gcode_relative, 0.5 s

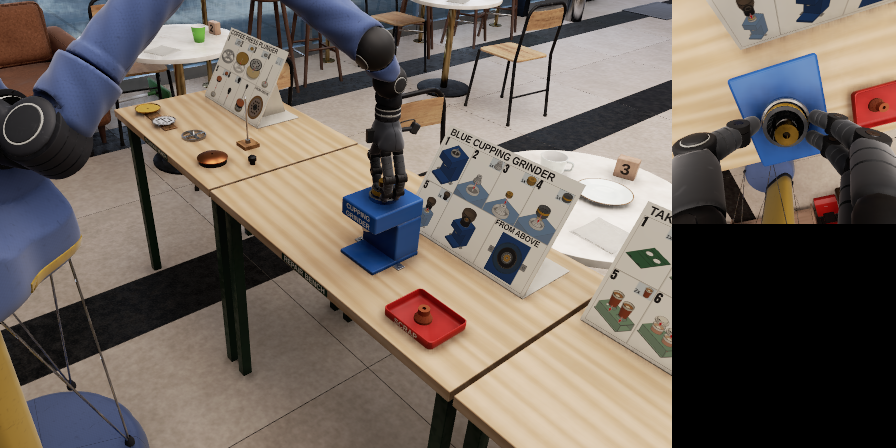R 525 -797 983, 0 -1 -100, -78 -63 1, 62, tips 0 -43 176, 15 42 178, -15 42 178. Base. Camera -725 -1130 1683, 79 29 -53, 36 -93 2

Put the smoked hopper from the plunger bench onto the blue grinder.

G91 G1 X0.1 Y-0.7 Z10.2 A0.0 B0.0 C0.0 S69.7
